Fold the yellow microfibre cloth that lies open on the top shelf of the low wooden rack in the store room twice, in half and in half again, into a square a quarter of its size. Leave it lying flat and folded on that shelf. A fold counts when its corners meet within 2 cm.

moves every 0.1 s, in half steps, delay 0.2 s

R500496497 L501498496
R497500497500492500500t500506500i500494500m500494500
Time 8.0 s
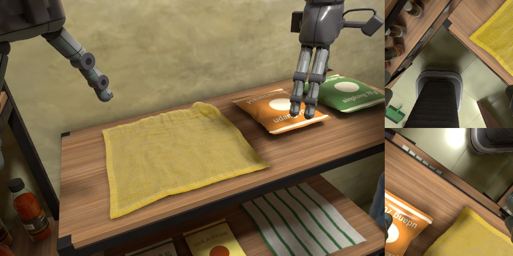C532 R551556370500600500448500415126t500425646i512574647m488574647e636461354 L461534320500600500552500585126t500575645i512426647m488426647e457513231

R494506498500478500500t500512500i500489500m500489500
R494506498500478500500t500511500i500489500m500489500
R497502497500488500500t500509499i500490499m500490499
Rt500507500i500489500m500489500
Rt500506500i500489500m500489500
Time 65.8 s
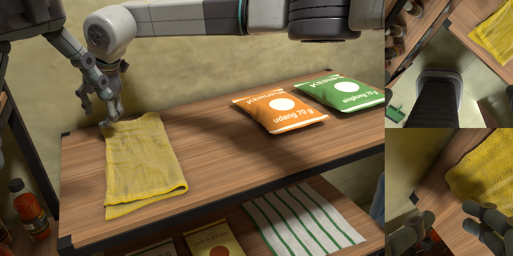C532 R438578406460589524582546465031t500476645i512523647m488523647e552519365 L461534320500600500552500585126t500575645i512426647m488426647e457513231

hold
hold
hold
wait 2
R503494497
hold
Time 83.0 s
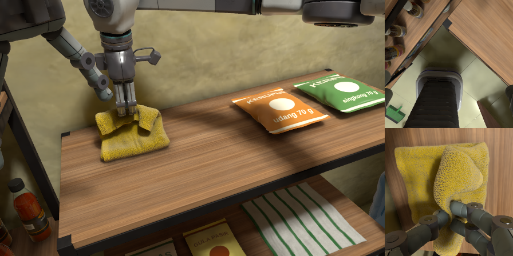C532 R457575401487598516528519406000t500491646i512509646m488508648e556516368 L461534320500600500552500585126t500575645i512426647m488426647e457513231

R497546510
R500528503
R501512498
R501502496502500501500
hold
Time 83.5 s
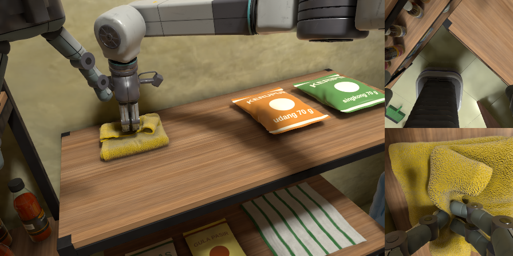C532 R455586406485597517528521406000t500491646i512509646m488508648e554520366 L461534320500600500552500585126t500575645i512426647m488426647e457513231

hold
R502484494
R505468488
R509442474
R515426458
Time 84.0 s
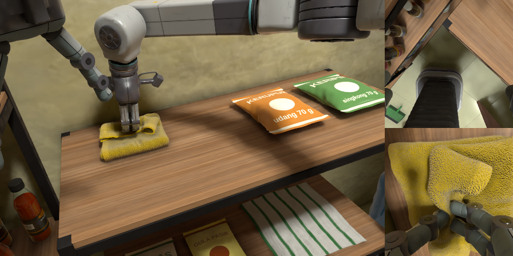C532 R456583405485597518528522406000t500491646i512509646m488508648e555520367 L461534320500600500552500585126t500575645i512426647m488426647e457513231

R519430448
R519450445
R514474454
R509494468
hold
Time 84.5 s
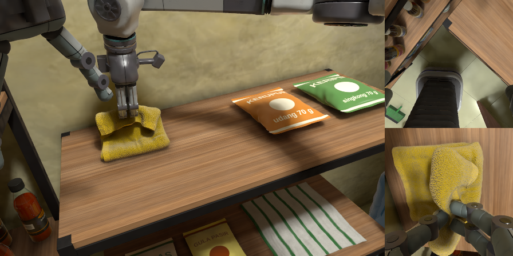C532 R459570393484597518527522406000t500491646i512509646m488508648e562516371 L461534320500600500552500585126t500575645i512426647m488426647e457513231

R504498493
hold
R501496496
hold
hold
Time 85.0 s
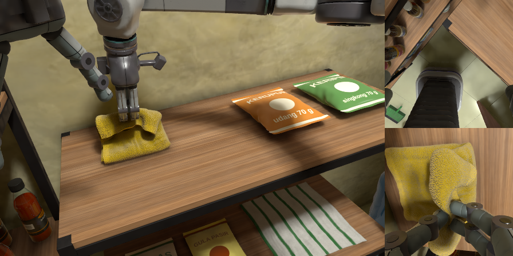C532 R460570391485597518528522406000t500491646i512509646m488508648e563516371 L461534320500600500552500585126t500575645i512426647m488426647e457513231

R500496497
hold
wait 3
R499498504500502500500
R495502512
R492512525
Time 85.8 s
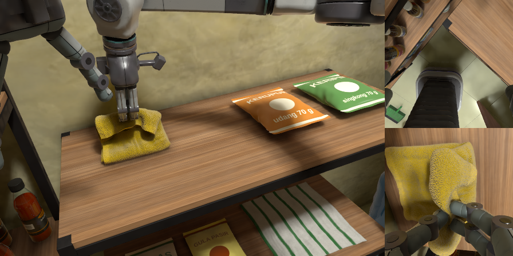C532 R460570391485597518528522406000t500491646i512509646m488508648e563516371 L461534320500600500552500585126t500575645i512426647m488426647e457513231

R490524533
R491536532
R493542523
R495542515
R498536509
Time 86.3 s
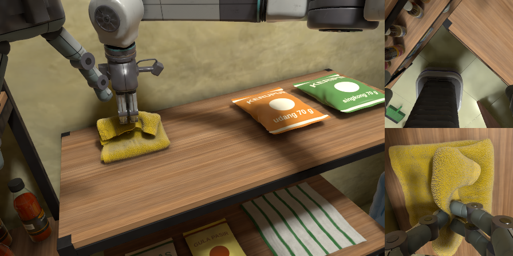C532 R457578399485597518527521406000t500491646i512509646m488508648e558518369 L461534320500600500552500585126t500575645i512426647m488426647e457513231

R499524504
R502514501
hold
R503500497
hold
